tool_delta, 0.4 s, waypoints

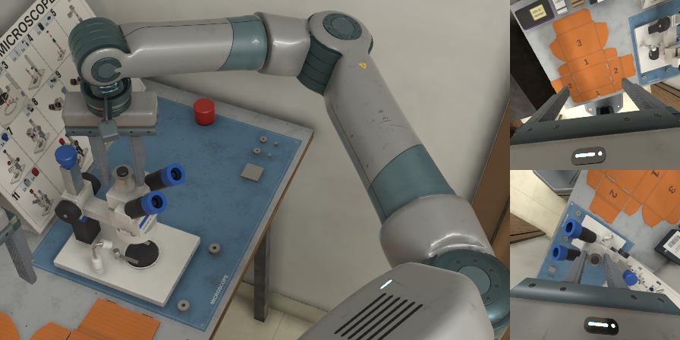R -206 930 767, -1 100 1, -100 -1 -1, 41. L -343 876 495, 0 100 0, 55 0 84, 128. Base. Camera 1969, 0 77 64, 100 0 0

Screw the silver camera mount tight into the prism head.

R500499500500500380500 L500500500500500500500 B501500501
